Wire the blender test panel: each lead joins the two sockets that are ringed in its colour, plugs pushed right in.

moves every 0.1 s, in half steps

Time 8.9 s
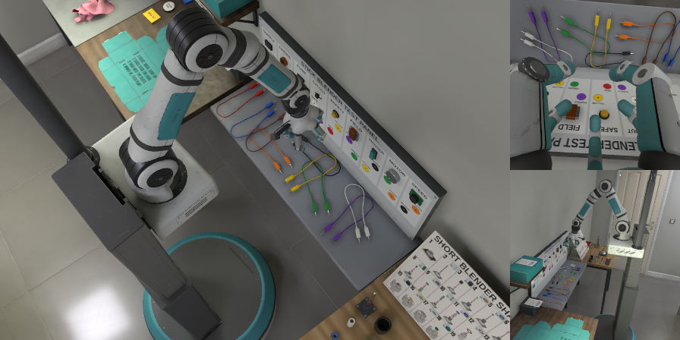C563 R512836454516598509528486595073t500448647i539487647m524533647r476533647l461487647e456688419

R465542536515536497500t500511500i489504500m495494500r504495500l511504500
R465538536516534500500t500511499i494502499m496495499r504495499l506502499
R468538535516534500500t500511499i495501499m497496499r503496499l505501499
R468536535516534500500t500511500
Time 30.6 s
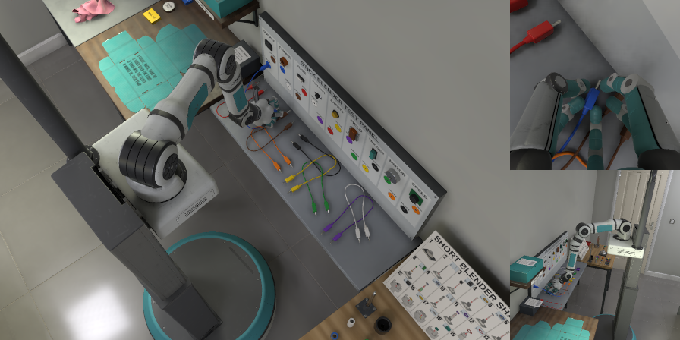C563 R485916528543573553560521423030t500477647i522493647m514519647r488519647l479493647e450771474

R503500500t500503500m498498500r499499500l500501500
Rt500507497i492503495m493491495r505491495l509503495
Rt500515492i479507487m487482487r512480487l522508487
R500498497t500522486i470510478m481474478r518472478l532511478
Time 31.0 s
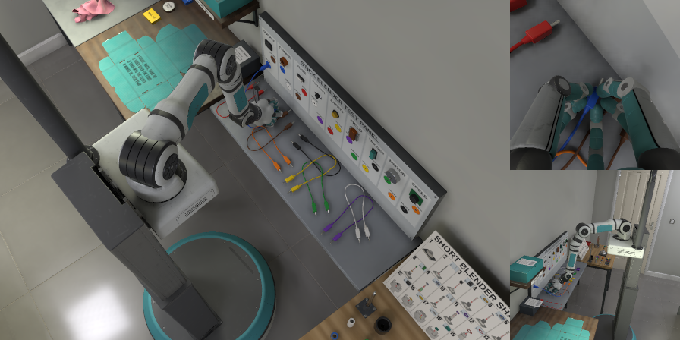C563 R486916528543573553560521423013t500485644i512496642m507510642r493515644l486492644e450771474

Rt500519487i475508480m485479480r515473478l528514477
Rt500514490i481507485m487482484r512476481l524514480
Rt500513492i483506487m488483485r511477482l523514481
Rr511478483l523514482
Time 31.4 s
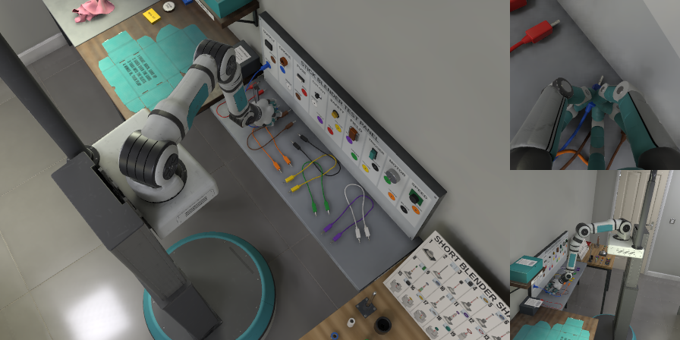C563 R486916528543573553560521423006t500489641i506497639m506508641r497513643l489491643e450771474

Rt500512492i484506488m488484486r510478483l522514482
R500496497t500514491i482506486m487482484r511476481l524514481
R498490496t500515490i481507485m486481483r512475480l525515479
R497480495i480507484m486481482r512475479
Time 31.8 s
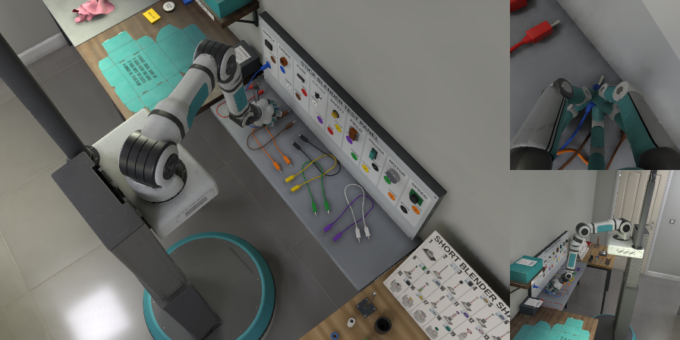C563 R486916528543573553560521423006t500489642i506498640m506508641r497513643l489491643e450770474

R495468493l526515478
R494456495498502496500t500515489m485480481
R491442498495508493500
R489432504492512491500r513474479
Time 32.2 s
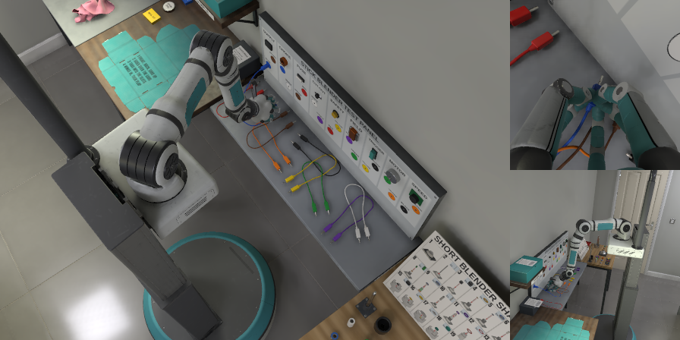C563 R485909527545573552559519422006t500490642i506498640m506508641r497513643l489491643e448761476

R487422510489516485500
R487416512486518483500
R487412515484520481500
R487410515485520480500r512474478
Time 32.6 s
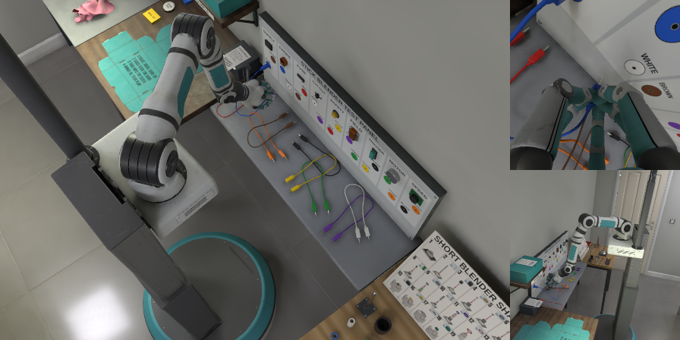C563 R482890530560571538550504413006t500489642i506498640m506507641r497513643l489491643e437747478

R489414517485520480500
R491422516486520483500
R499438517488516487500
R507454519492510491500
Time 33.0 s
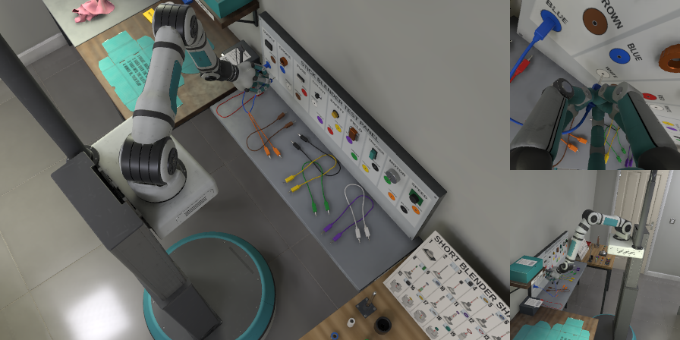C563 R481874533571566524539491408006t500489642i506498640m506507641r497513643l489491643e429739478

R516472516495506493500
R517486511
hold
R503496500
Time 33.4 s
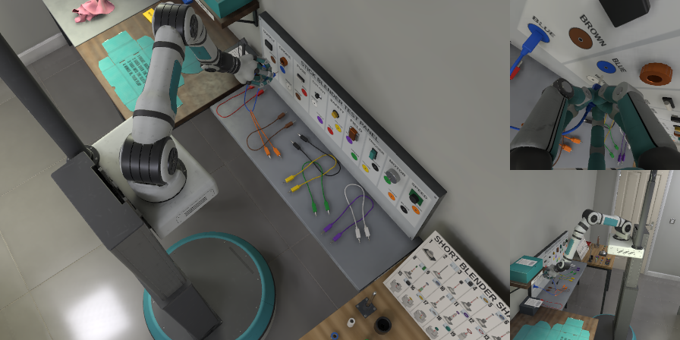C563 R484870536574564519535487407006t500489642i506498640m506507641r497513643l489491643e429739478

hold
hold
R504500498500502500500
R509500502499504502500
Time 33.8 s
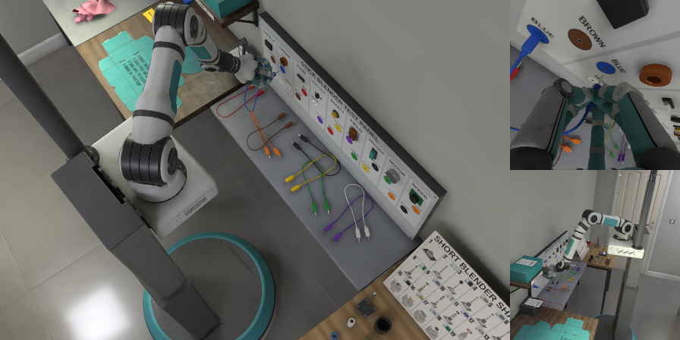C563 R484870537575564518534487407006t500489642i506498640m506507641r497513643l489491643e429739478

R512500505
R512498505
R510498503
R509496502
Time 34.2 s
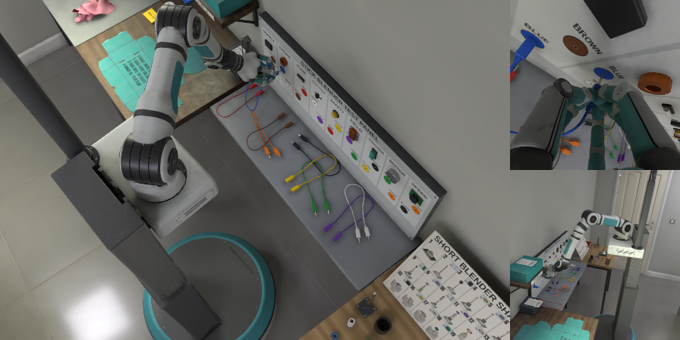C563 R487870538574565517533486407006t500489642i506498640m506507641r497513643l489491643e431740478

R507498501
R507496504
hold
hold
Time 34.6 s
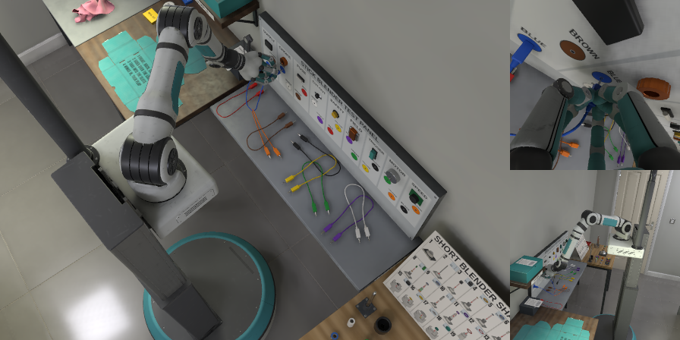C563 R488870539574565517533486407006t500489642i506498640m506507641r497513643l489491643e431741478

R500498497
hold
Rt500519486i476508478m482477476r515470472l530517472
R506498500t500526478i469511467m478471464r519465459l536520460
R510498503t500526477i468511465m478470462r520464457l537520458
R513498506t500526477
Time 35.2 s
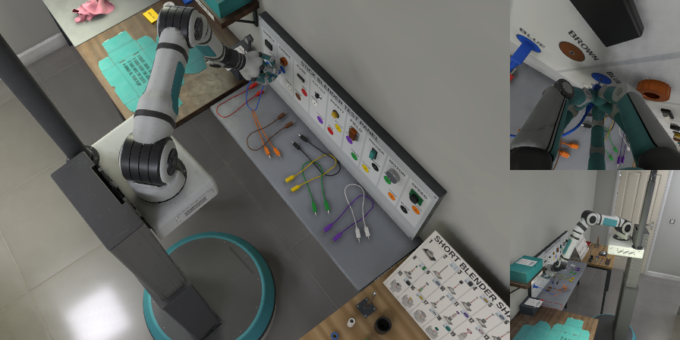C563 R488870540574565517533486407005t500491641i505498639m506508641r497513643l489491643e432741478

R516498509l537520458
R515498507t500525478l537521457
R515498507
R518498510
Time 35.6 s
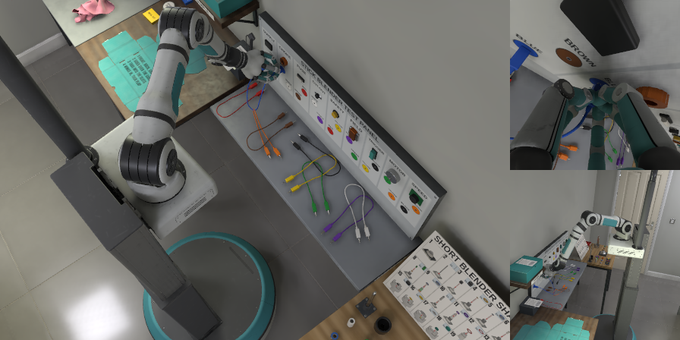C563 R490870541574565517533486407005t500491641i505499639m505508641r497513643l489491643e433742478

R518498510
R513498506
hold
R506498502
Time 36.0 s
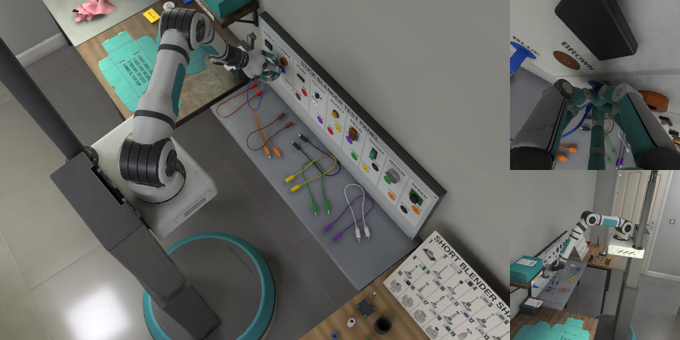C563 R491870541574565517533486407005t500491641i504499639m505508641r497513643l489491643e433743478

R500498497
R498498496
hold
hold
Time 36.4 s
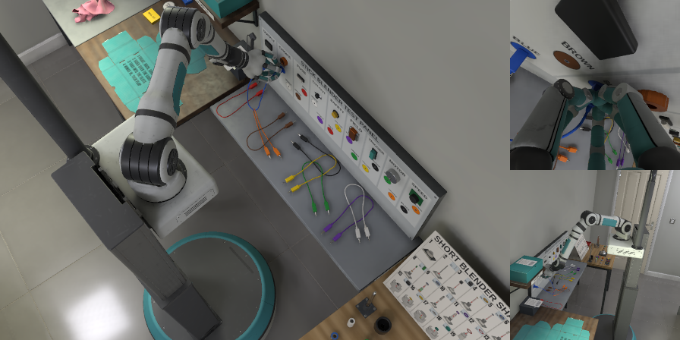C563 R491870541574565517533486407005t500491641i505499639m505508641r497513643l489491643e433742478

Rt500522481i473509471m480472467r519468463l535518463
Rt500506494i490503490m491487487r509482484l518511484
Rt500487503i514495504m506508502r493504500l493501500
Rt500480505i523493507m512517505r487513503l483498503
Rt500483505i522494508m511516506r485514504l481498504
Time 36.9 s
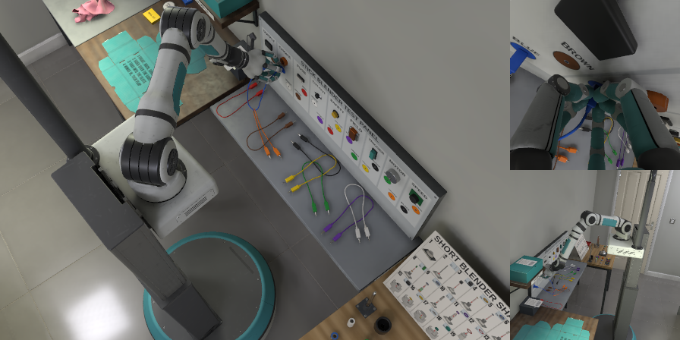C563 R491870541574565517533486407020t500480643i513495641m510513642r493517643l484490643e433742478

Rr486512504l482499504
Ri515496505r494504502l493501502
R503496500i516495504r499499500l499501500
R503496500i517495505
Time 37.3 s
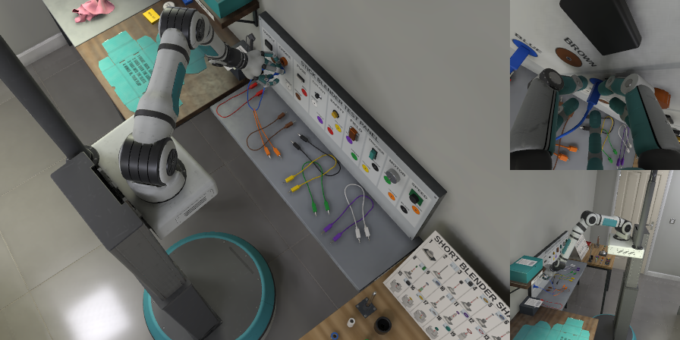C563 R490870541574565517533486407045t500470646i520494644m517524647r481526647l469490647e433742478

R501494498i518494505l502500499
R494488498i518494505
R487482494i518494504
R476474491i516495503
